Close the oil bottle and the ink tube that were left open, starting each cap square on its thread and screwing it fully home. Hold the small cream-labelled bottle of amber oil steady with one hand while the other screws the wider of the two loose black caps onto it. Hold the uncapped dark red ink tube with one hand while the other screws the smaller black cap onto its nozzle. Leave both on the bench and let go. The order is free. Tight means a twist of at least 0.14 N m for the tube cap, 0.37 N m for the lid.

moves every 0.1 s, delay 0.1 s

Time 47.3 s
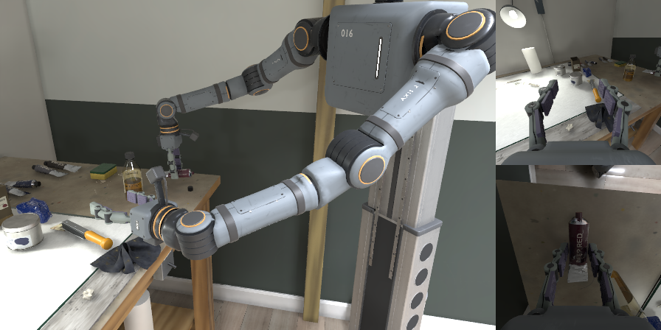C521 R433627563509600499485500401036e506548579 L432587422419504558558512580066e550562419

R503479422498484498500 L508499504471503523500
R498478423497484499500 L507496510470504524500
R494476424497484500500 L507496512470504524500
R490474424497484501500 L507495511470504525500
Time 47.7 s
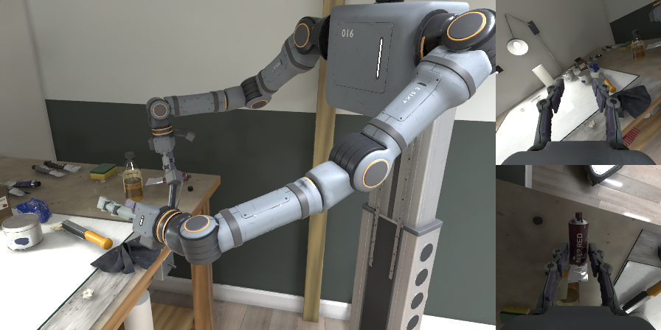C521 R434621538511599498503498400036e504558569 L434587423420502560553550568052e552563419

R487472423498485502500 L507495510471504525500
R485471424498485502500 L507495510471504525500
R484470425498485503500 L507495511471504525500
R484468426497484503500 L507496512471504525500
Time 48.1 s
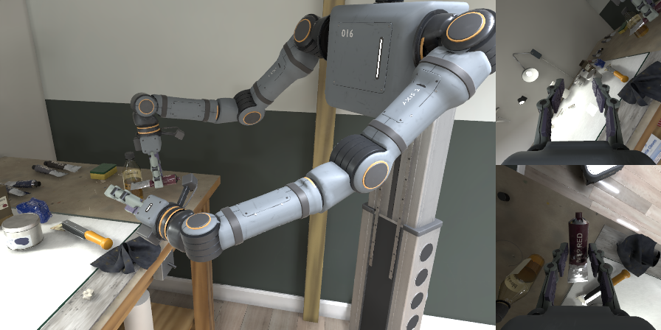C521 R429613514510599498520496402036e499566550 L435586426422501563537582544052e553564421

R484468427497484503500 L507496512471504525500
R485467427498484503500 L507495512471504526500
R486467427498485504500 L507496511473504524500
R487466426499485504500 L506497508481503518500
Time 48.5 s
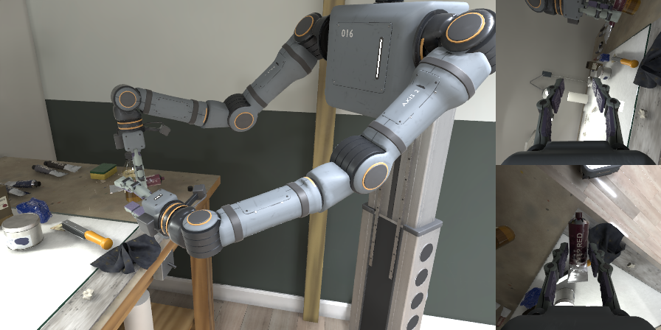C521 R423603490508600497537494407036e493565527 L437586430425500566512598513052e553565422

R489467426499484505500
R491468425499484505500 L503498502496501504500
R494470425499483505500
R497472424499483504500
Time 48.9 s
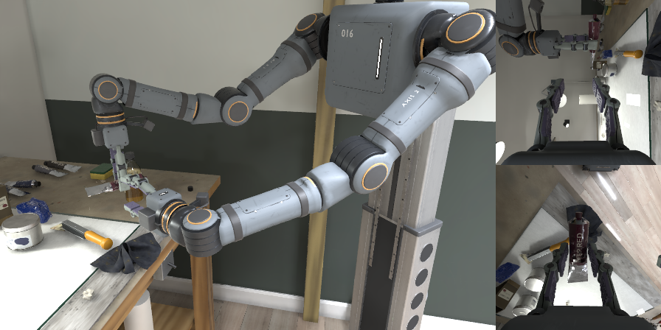C521 R419594466504600497553495415036e488555507 L437586431426500567500600500052e553566423

R502474424499483505500
R509476428500483505500
R516479435501484505500 L503498500
R524484448501489504500
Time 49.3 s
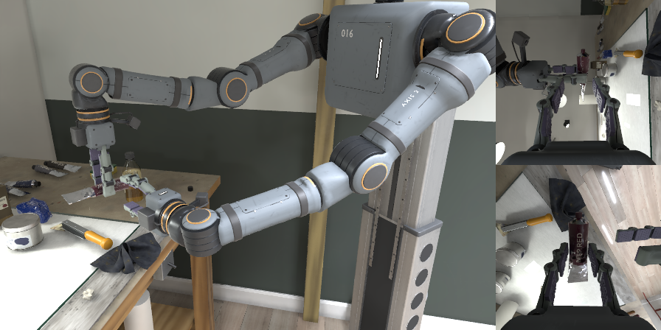C521 R419586442501600497569498427036e487540490 L437586431426500567500600500052e553566423

R530491459
R531496470
R528498477
R520499486
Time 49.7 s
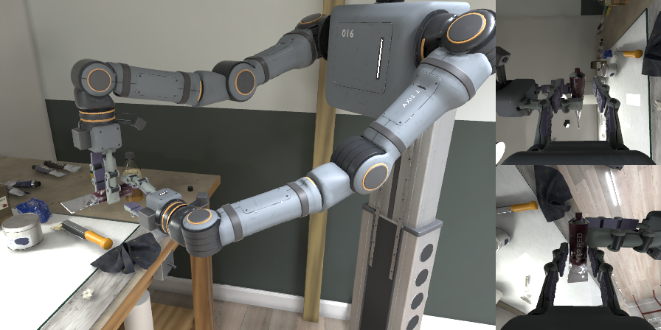C521 R427583428498600499574501432036e491534481 L437585431426500568500600500052e553566423

L502498501500500500476
hold
hold
hold
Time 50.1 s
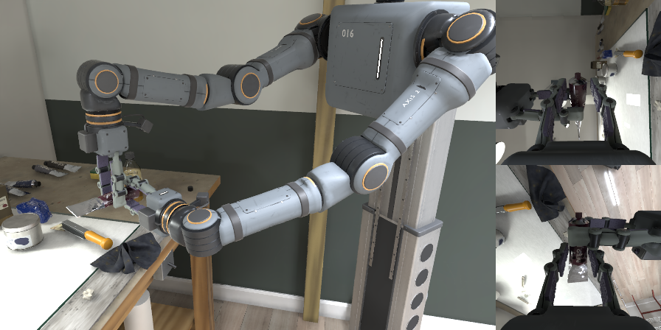C521 R430583425498600498574500432036e493536479 L437585431426500568500600500038e553566423

hold
hold
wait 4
R502498503 L501499501
hold
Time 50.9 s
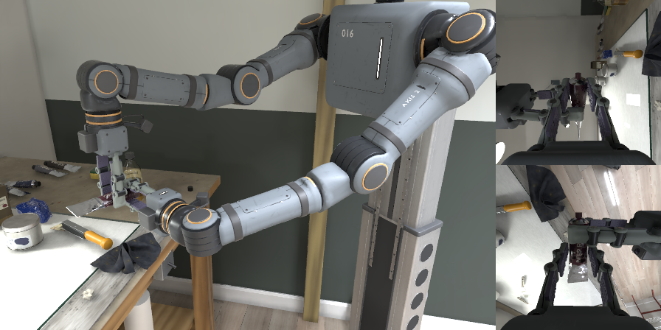C521 R430583425498600498574500432036e493536479 L437585431426500568500600500030e553566423

hold
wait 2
R503498502500500500515
hold
hold
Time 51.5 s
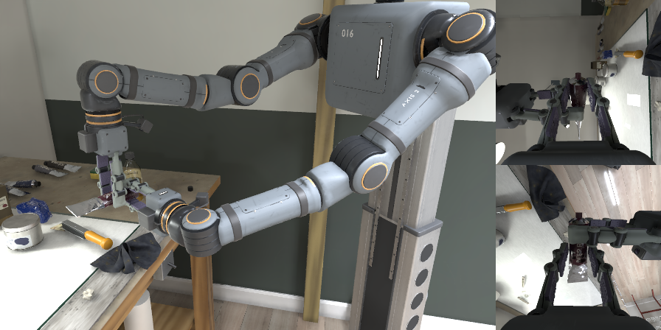C521 R430583426498600498574500432036e493537479 L437585432426500568500600500030e553565423

hold
hold
hold
R503491501
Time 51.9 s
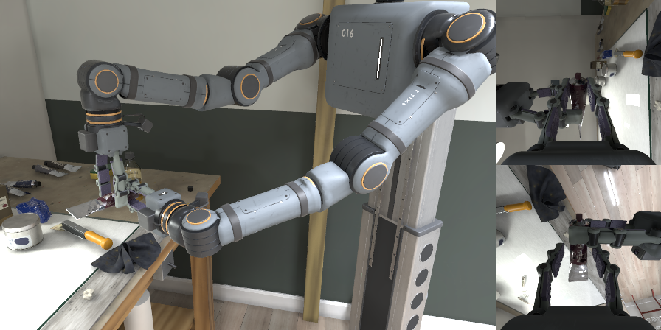C521 R430583426498600498574500432052e493537479 L437586431426500568500600500029e553565423

R502476501
R500463504499499500500
R495457509497498501500
R488462523494496502488
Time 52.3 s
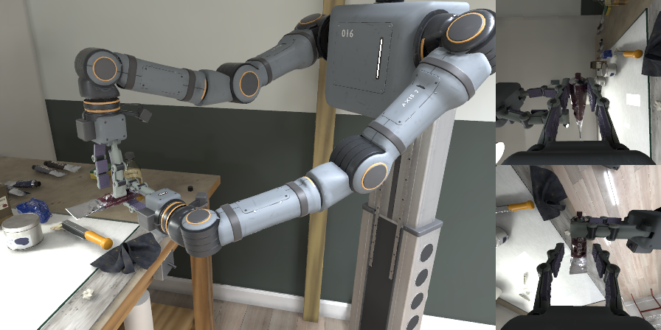C521 R430576426498600498574500433052e493535479 L437586431426500568500600500029e553565423

R479472541490494503500
R476489559489491503500 L502498502
R479508572490488503500
R487524578494485502500
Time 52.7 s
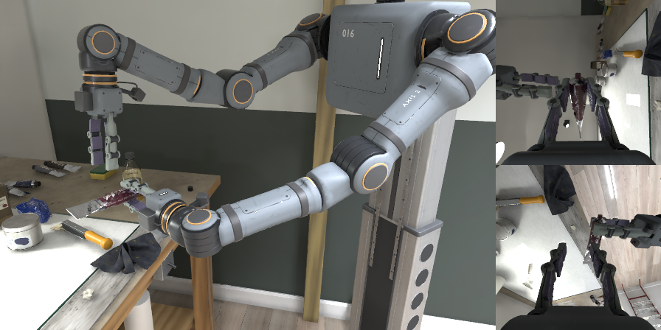C521 R423568438495599487579495438040e490540486 L437586431426500568500600500029e553565423

R496535579497484501500
R503539578499483501500
R508540577500483501500
R511538577501483501500
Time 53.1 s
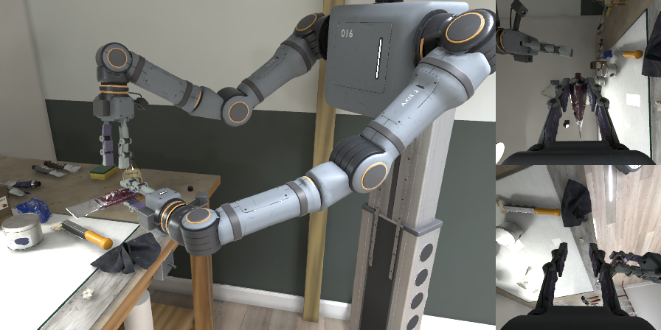C521 R421579464496598481588494453040e488556506 L437586432426500568500600500029e553566423

R513536579501483500500
R515534580502483499500
R516532580502483499500
R518531579502483499500
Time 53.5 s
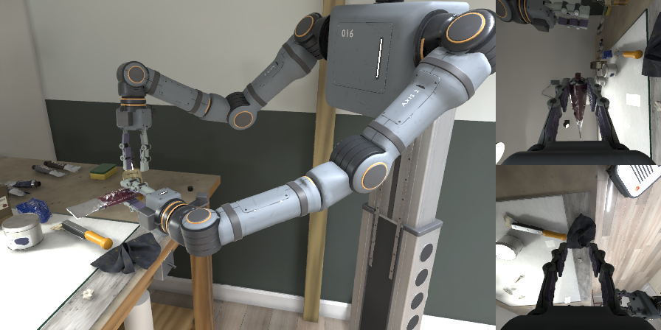C521 R424591489499598482596495471040e492564531 L437586432426500568500600500029e553565423

R519531579503484499500
R520530579503484499500
R520529580503484499500
R521529580503484499500
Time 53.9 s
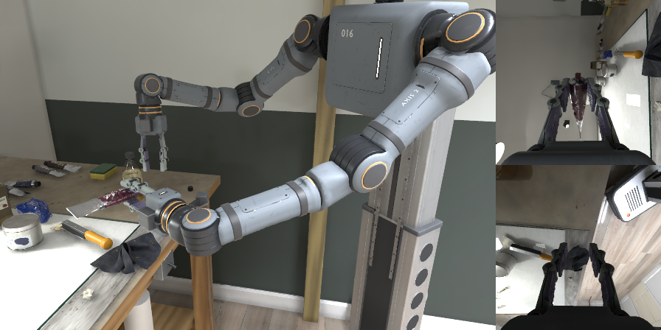C521 R430602515503599485599495489040e498561558 L437585432426500568500600500029e553565423

R522529579503484498500
R524530578503484498500
R525531577503483498500
R524530575504483498500
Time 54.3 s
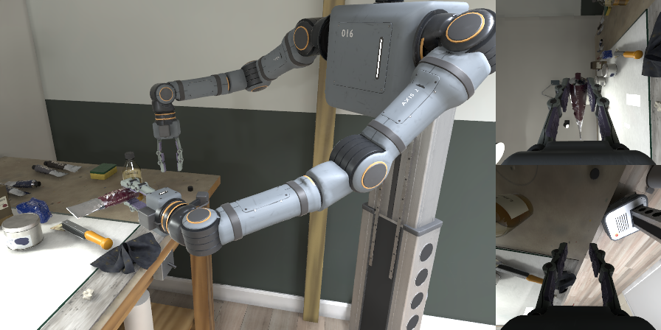C521 R437612540507599489600493507040e505546580 L437585432426500568500600500029e553565423

R522529572504484499500
R517529561504486500500
R512532544504490501500
R508529526503494501500
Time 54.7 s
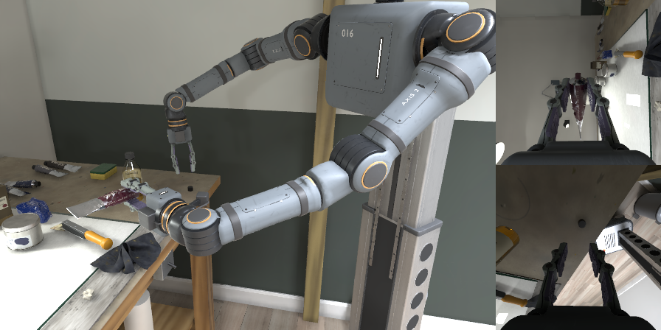C521 R442623562510599494597492524040e506528588 L437585432426500568500600500029e553565423

R506519511
hold
hold
R503499500
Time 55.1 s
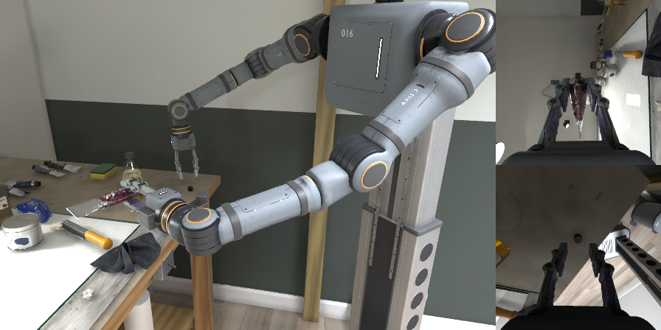C521 R443629567510599496596492527040e509536588 L437585432426500568500600500029e553565423

hold
R502499500500500500500
hold
hold
hold
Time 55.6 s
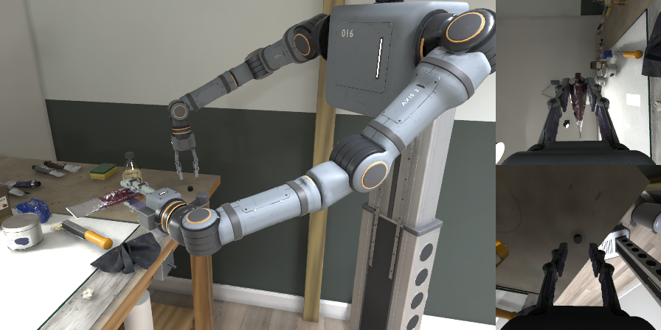C521 R443630567510599496596492527040e509536587 L437585432426500568500600500029e553565423

hold
hold
R503497499
hold
hold
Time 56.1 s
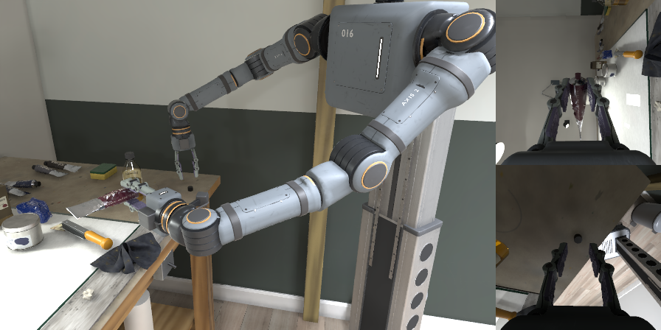C521 R443629567510599496596492527040e509536587 L437585432426500568500600500029e553565423

hold
R504514499502500504495
R506529498503500508500
R507534498503500509500
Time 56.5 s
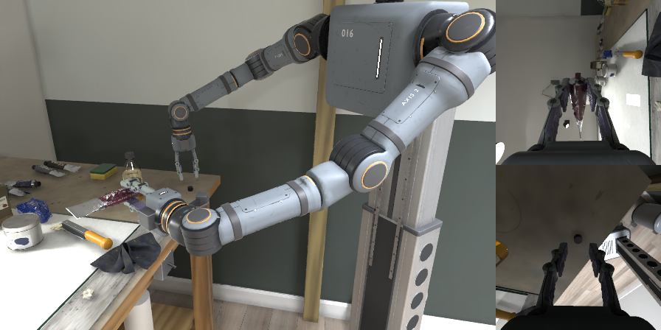C521 R444631566508600497596493527040e509537588 L437586432426500568500600500029e553565423

R506526498502500507500
R504514499502500505500
hold
hold
